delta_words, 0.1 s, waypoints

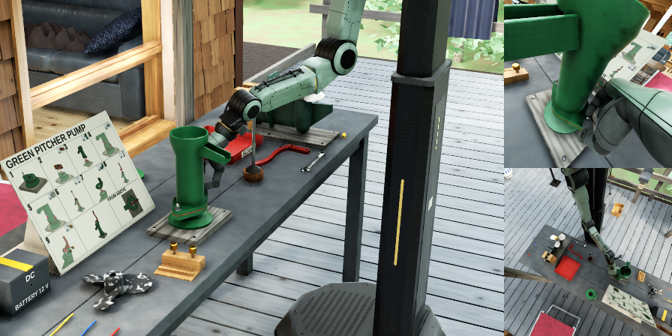R -131 905 2016, 1 97 -25, -100 0 -7, 1, tips 22 40 128, 25 67 130, 8 53 82, -14 50 72. Base. Camera 1761, 0 38 92, 100 -1 0

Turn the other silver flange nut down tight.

R right 1 down 11 tipaway 1 cw 9 tipright 1 open 1t501512495i501490495m500500500r500500501
